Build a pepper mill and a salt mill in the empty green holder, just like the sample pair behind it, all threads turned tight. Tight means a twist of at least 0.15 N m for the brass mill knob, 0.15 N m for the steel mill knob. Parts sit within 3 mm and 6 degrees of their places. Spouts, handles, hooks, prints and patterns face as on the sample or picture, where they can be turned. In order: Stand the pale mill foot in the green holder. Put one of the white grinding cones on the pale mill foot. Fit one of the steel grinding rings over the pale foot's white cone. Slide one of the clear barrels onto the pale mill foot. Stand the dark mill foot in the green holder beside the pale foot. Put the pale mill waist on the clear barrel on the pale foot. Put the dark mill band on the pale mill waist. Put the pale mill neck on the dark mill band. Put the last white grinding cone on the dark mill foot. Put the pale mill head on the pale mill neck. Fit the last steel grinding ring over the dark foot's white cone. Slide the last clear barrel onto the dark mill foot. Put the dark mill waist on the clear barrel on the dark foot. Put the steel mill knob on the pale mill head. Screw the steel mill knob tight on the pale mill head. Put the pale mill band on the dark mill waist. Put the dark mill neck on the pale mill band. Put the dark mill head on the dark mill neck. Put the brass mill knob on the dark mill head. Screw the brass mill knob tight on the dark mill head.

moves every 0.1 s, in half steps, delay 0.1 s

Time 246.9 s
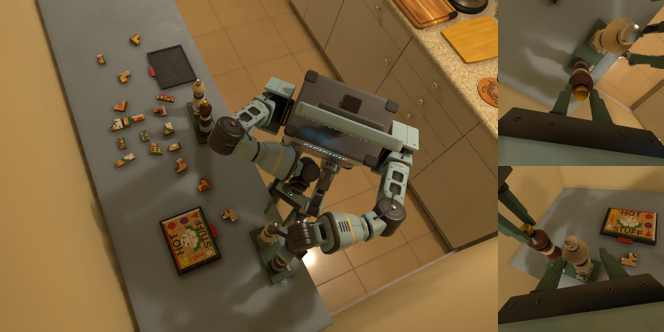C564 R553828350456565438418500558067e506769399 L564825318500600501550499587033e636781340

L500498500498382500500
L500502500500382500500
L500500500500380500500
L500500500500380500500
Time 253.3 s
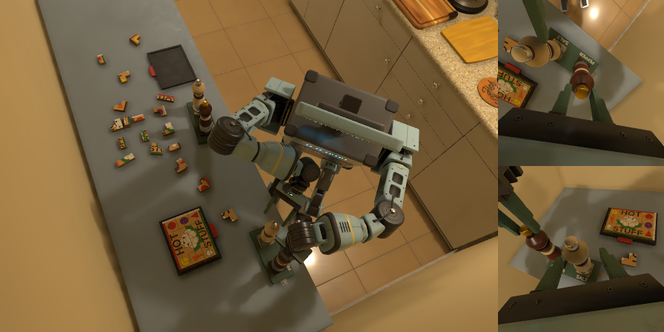C564 R554828350456565438418500558067e506769399 L564824318500600500586500450034e636784339

L500500500500388500500
L500500500500386500500
L500500500500388500500
L500500500500390500500
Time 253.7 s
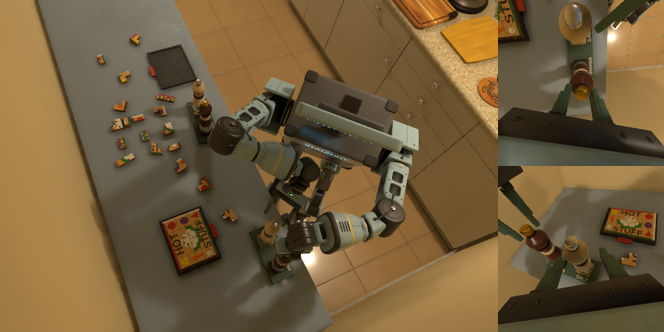C564 R553828350456565438418500558067e506769399 L564824318500600500595500531034e636783340

L500500500500388500500e503488504
L500500500500388500500
L500500500498388500500
L500502500500388500500
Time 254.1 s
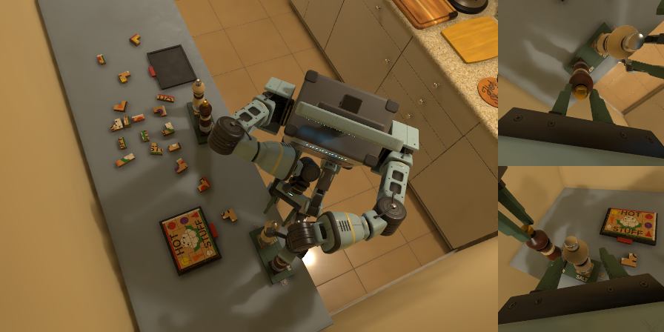C564 R553828350456565438418500558067e506769399 L564824318500600500539500592034e636781341

L500500500500388500500
L500500500500388500500
L500500500500388500500e503482508
L500500500500388500500
